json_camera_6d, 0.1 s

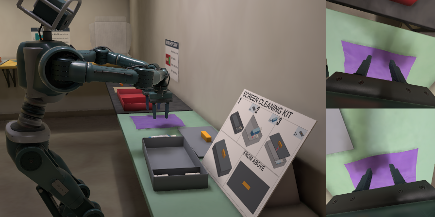R -13 38 1882, 0 97 24, -98 5 -21, 50. L -55 -7 2075, -1 97 24, 98 -4 20, 50. Base. Camera 532, 0 -97 -23
{"right": {"position": [-0.013, 0.038, 1.882], "rotation": [0.218, 0.232, -0.948, -0.976, 0.050, -0.212], "gripper": 0.050}, "left": {"position": [-0.055, -0.007, 2.075], "rotation": [-0.204, -0.234, 0.951, 0.979, -0.044, 0.199], "gripper": 0.050}, "base": [0.000, 0.000, 0.000]}

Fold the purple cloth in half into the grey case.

{"right": {"position": [-0.013, 0.042, 1.882], "rotation": [0.218, 0.232, -0.948, -0.976, 0.050, -0.212], "gripper": 0.050}, "left": {"position": [-0.055, -0.003, 2.076], "rotation": [-0.203, -0.234, 0.951, 0.979, -0.043, 0.199], "gripper": 0.050}, "base": [0.000, 0.000, 0.000]}
